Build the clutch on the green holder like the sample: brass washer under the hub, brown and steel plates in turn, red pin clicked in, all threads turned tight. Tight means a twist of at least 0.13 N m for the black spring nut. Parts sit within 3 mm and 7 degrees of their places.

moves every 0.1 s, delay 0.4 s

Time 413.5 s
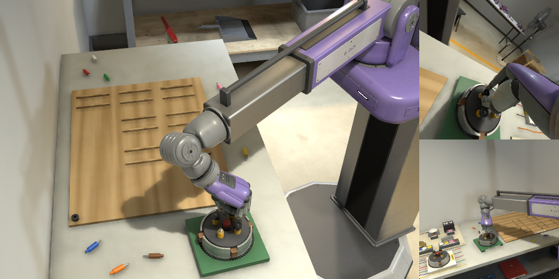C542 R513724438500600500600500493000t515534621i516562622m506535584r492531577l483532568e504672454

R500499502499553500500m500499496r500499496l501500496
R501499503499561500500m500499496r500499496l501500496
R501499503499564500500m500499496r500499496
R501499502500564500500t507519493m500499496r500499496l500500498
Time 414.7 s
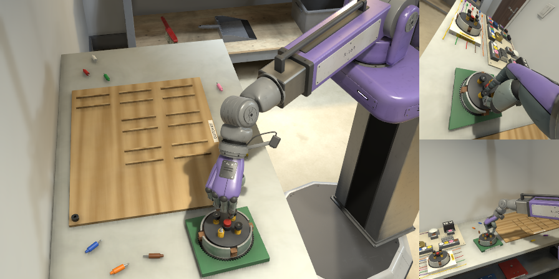C542 R513724439501600501462501408000t512535622i516558622m507531572r492528565l483531557e535671483

R501499498500562501500
R501499498501563501500t510519492
R500499498501564501500
R500500498501563501500
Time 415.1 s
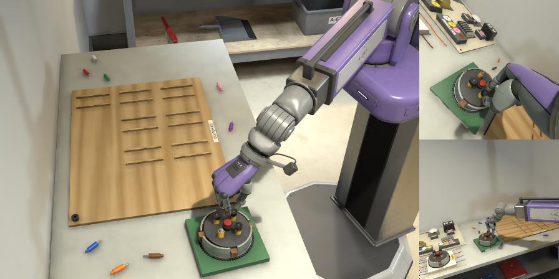C542 R513724439502600500408501462000t512535622i516559622m507532570r492528565l483531556e550671475

R500500498501564501500
R499500498501564500500
R498500498501564499500
R498500498501549499500
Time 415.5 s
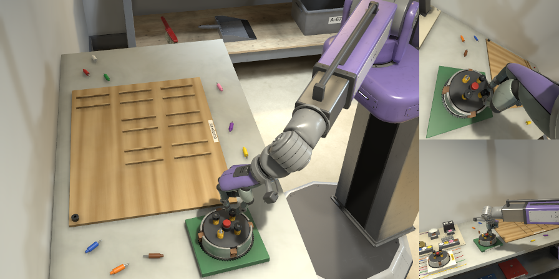C542 R514724439500600499410501544000t514535622i516559622m507533570r492528565l483531556e553671456

R497500499501525500500
hold
hold
R499500501
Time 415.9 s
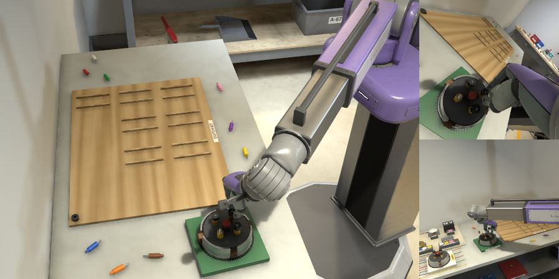C542 R514724439500600499473500596000t515535622i516559622m507533570r492528565l483531556e540671436

hold
hold
hold
hold
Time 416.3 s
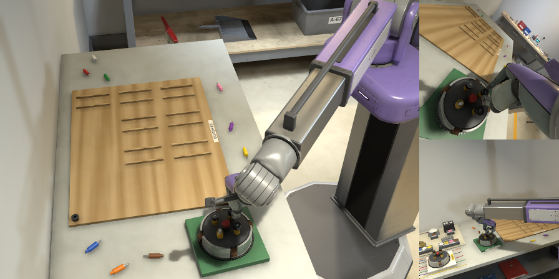C542 R514724439499600500486500599000t515535622i516560622m507533570r492528565l483531556e535672433

R498500500500498500500t504510496i501492498r500500499
R497500500500495500500t500501500i500499500r500500499
R497499500500488500500t500499500i500501500r499500500
R497497500500478500500r499500500
R498497501499461500500t501500500r500500499
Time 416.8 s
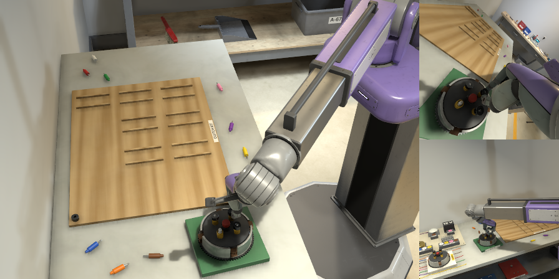C542 R514724439499600500485500599000t516535622i516559622m507533570r492528565l483531556e535672433

R500496501499446500500t501500500i500499500r500500499
R501497502500438500500t501496499i500503500
R501498501500435501500t500492499i499508501m500500506r500500503l500500506
R501499501499435501500i499508501m500501506r500502509l500500505
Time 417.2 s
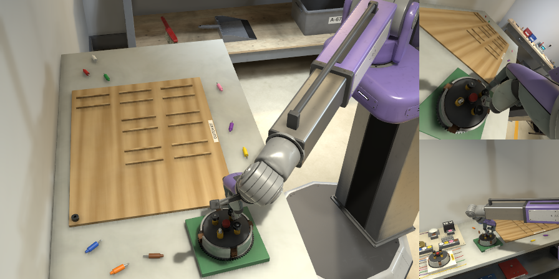C542 R513723439500600500471500596000t515533622i516563622m507533570r491528565l483531556e538671435

R501498502499435500500t499497500i499504500m500502508l499501509
R501499502499436500500m500501504r500501505l500500505
R500499502499436500500i500499500m500500507r500502505l499501507
R500499502498438501500m500502508r500501503l500501502
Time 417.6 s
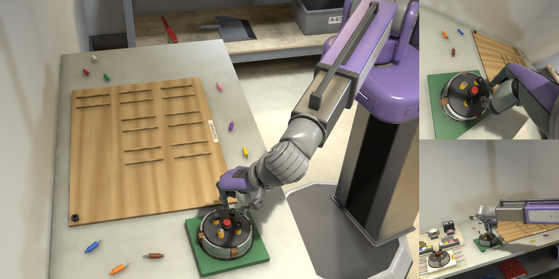C542 R513723438501600500412500548005t516529622i516565623m507533571r492528566l483531557e551670450

R499498502498440501500r500501503l500501505
R499499502498442500500m500501503l500501503
R499499501499441499500m500501502
R499499501499440499500
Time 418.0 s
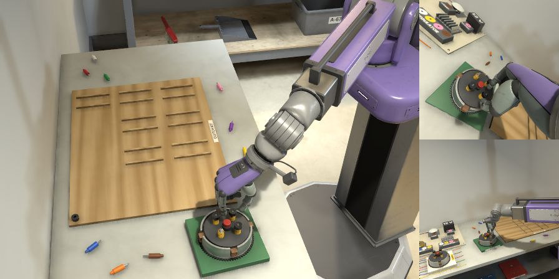C542 R514723438501600501407502464010t515526622i515569623m507534580r492530575l482531566e552670472

R500498500499438499500
R500498501499436499500
R500498501499434499500
R499499501499435498500
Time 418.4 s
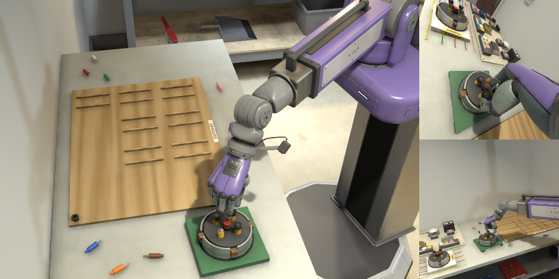C542 R514723439500600502460501408011t515526622i515569623m507536586r492531578l482532570e539670483

R500499501500435498500
R500500501500436498500
R500502501501437499500
R500502501501452499500
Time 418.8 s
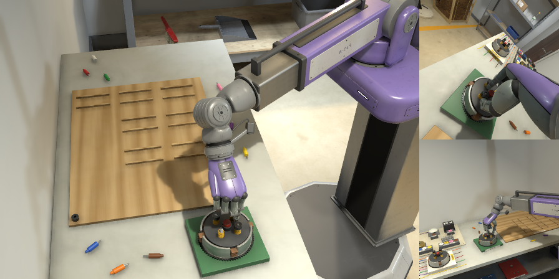C542 R514723439499600501532501405011t515526622i515569623m507536587r492531578l482532570e518670478

R500501500501473499500
R500499501501490499500
hold
hold
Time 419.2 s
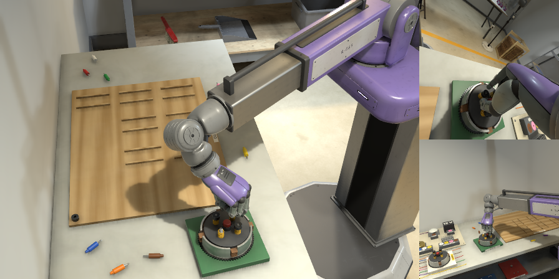C542 R513723439499600500596501472011t515526622i515569623m507536587r492531578l482532570e505671460

hold
hold
R501499502t500501501i501496500
R502499502499500500500t500504500i501494499
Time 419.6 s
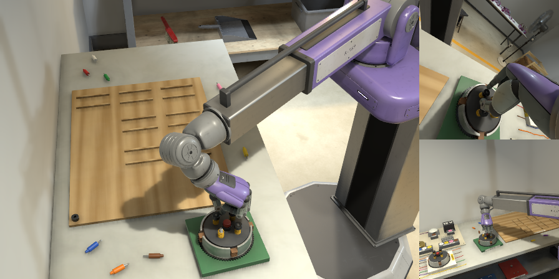C542 R513724439500600500600500497011t515526622i515569623m507536587r492531578l482532570e503672453

R502499502499501500500t500505500i501494499
Rt500505500i500497500
R500499501500501500500t500504500i500501500
R500499501500501500500t500504500
R500499501500502500500t500499500i500498500
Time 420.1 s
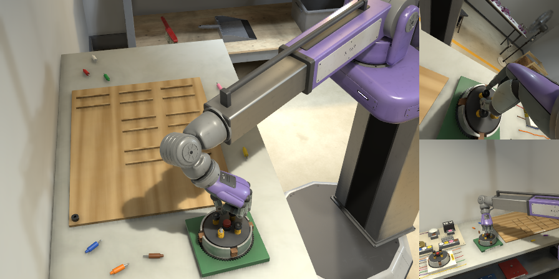C542 R513724439500600500600500497009t515527622i516565623m507536587r492531578l482532570e504672453

R501499502500502500500i500496499
R501499502500504500500i500495499
R500499501500507500500t500504499i500498500
R500498501500515500500t501511496i501492498m500499497r500499497l501500499
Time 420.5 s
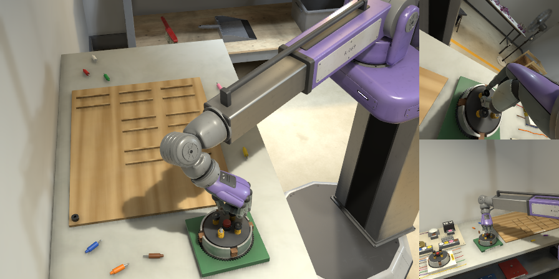C542 R514724439500600500600500495003t515532622i516564622m507536587r492531578l482532570e504672454

R500498501499523500500t501515495i502488497m500498496r500499496l501499496
R500499502499539500500t501513496m500498496r500499496l502499496
R500499502500553500500t502513496i502488497m500498496r500499496l502499496
R501498502500561500500t503514495i502486496m500498496r500499496l501499496
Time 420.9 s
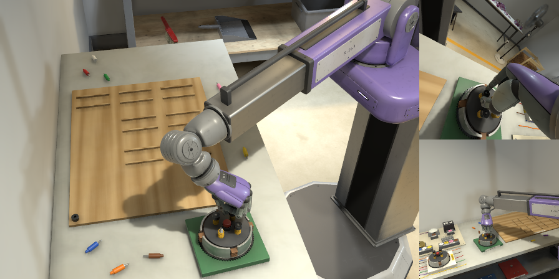C542 R514724439500600500599500487002t515532622i516561622m507536587r492531578l482532570e504672455

R501499502500563501500t503516494i502484495m500498496r500499496l501499496
R501499502499564501500t504517494i502484495m500499496r500499496l501499496
R501499502499564501500m500499496r500499496l501500496
R501499502499563501500m500499496r500499496
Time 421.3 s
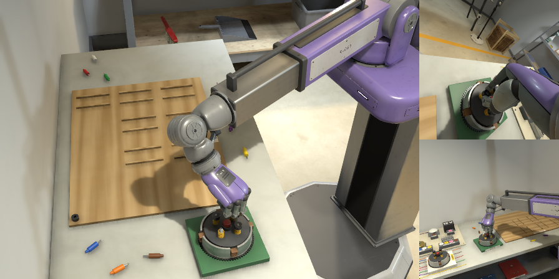C542 R514724439500600501583500445000t514534621i516560622m507534582r492530574l483531566e507672467

R501499502500563501500m500499496r500499496
R501499501500561502500m500499496r500500496l500500498
R501498501500559502500
R502498501500557502500t505516494i503483495m500500497r500500497l500501499
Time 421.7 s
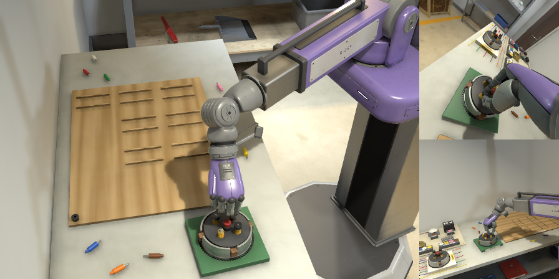C542 R514724439501600501502501400000t513534622i516560622m507532577r492529569l484530560e525671482

R501499501500557501500
R501499500500559501500m500501498r499500497
R501498500501562501500
R501498500502563501500
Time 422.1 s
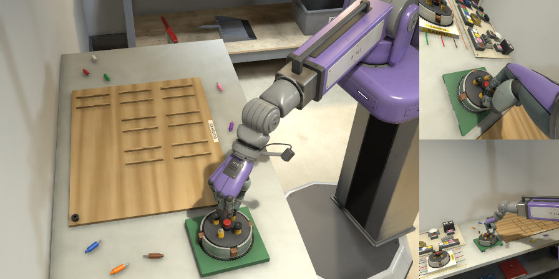C542 R513724439501600500429501430000t514534622i516561622m507531573r492528566l484530557e545671481

R500499500502564501500
R500499501501564501500
R501499501501564500500
R501498500501564499500
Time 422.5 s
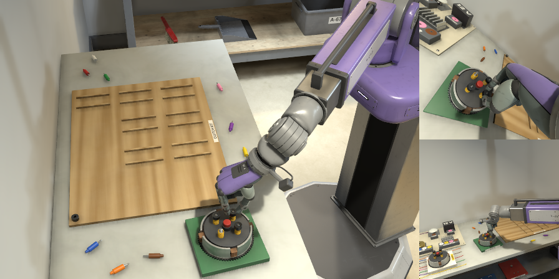C542 R514724439501600499400501492000t514535622i517560622m507532570r492528564l483531556e554671467

R500498500502563499500
R500498500502548499500
R500498500502526499500t506516493i502484495r500501498
hold
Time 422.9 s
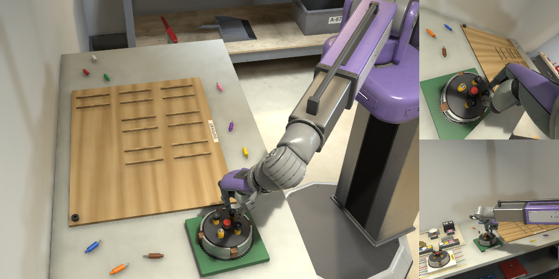C542 R514724439500600498429501570000t514534622i517560622m507532570r492528564l483531556e549671445

hold
Rt504515494
R500499501500498500500t501507498i501492498r500500499
R500498501500494500500t499500500i501500500r500499500l500500501
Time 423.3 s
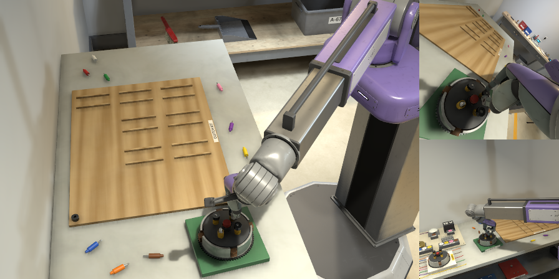C542 R514724439500600500485500599000t515534622i517560622m507532570r492528564l483531556e535672434

R500497501500487500500t499499500i500501500r500499500l500500501
R500496501500477500500r500500499l501500500
R500496501499461500500t500499500r500501500l500500499
R500496501499447500500t500498500i499500500
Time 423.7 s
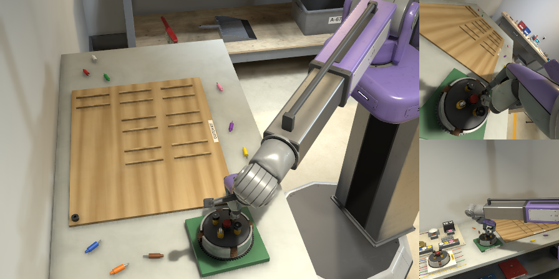C542 R514724439500600500485500599000t516534622i517561622m507532570r492529564l483531556e535672433

R501497502500438500500t500495500i499504501m500500502r500500501l500500502
R501498502500436501500t500494500i499507501m500500506r500500505l500499506
R501499502499435501500t499496500i499505500m500502511r499501510l500499508
R500499501499436500500t499498500m500502507l500500506
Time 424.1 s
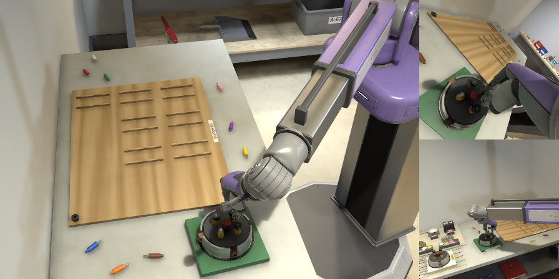C542 R513723439501600500448500586001t516532622i517563622m507532570r492529564l483531556e541671437

R501499501499436500500m500501504r499502506l500500505
R500499502499436500500m500501503r500502504l500502507
R500499503498438500500
R499499502498440500500m499501503r500501502
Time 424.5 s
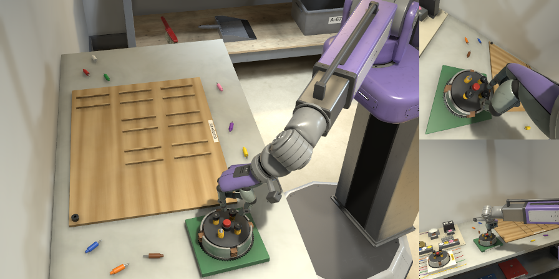C542 R514723439501600501404501527009t516527622i515569623m507533576r492529570l483530561e554670456

R499499501498442500500m499501503l500501502
R499499501498442500500m500501503
R499499501498440499500m500501503
R499499501499438499500l500500501
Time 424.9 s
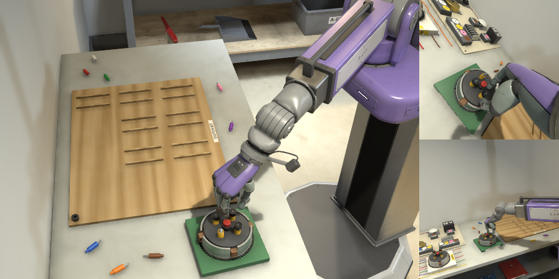C542 R514723439500600502422502437010t515527622i515569623m507535582r492531578l483532569e550670476

R500498501499436498500
R500498501499435498500
R500498501499435498500
R499499501500435499500
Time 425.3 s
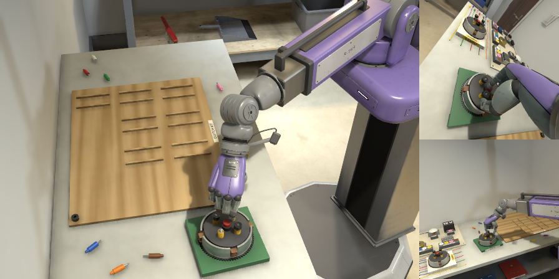C542 R514723439499600501490501401011t515527622i515569623m506536586r491532578l482532570e535670484

R500500501501436499500
R500502501501435499500
R500502501501451498500
R500501501501473498500
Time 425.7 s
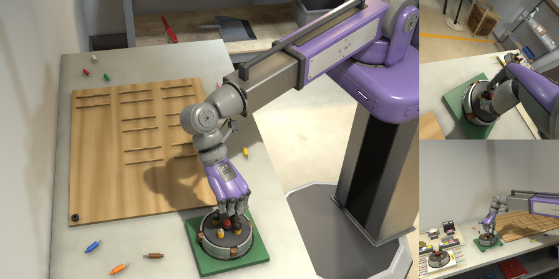C542 R514723439499600499569500428011t515527622i515569623m506536586r491532579l482532570e514670475

hold
hold
hold
hold
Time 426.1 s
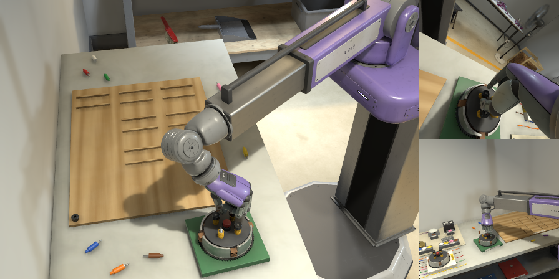C542 R514724439500600499600500494011t515527622i515569623m506536586r491532579l482532570e504671456

Ri500501500
Rt500503500i500500501
R500499501500501500500t500505500i500499500
Ri500497500
Rt500504500i500495499
R501499501500501500500t500504500i500497500
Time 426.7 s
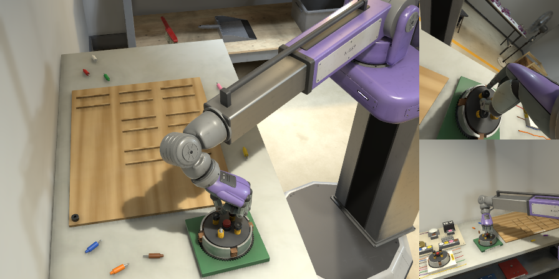C542 R514724439500600500600500497011t515527622i515570623m506536586r491532579l482532570e504672454

Ri500497500
R501499501500502500500t500499500i500499500
R500499501500503500500i501497500
R500499501500505500500i501496500
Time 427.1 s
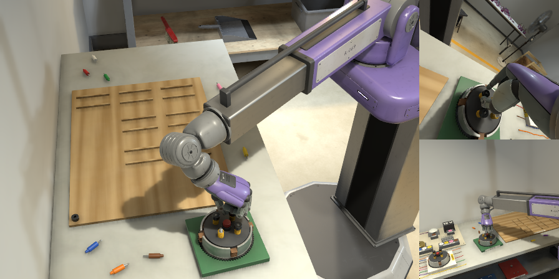C542 R514724439500600500600500496004t515532622i515566622m506536586r491532579l482532570e504672454

R500498501500507500500i501495499
R501498502499514500500i500495499
R500499502499522501500t500504499
R500499502500532501500t501510497i501491498m500499497r500499496l501500498
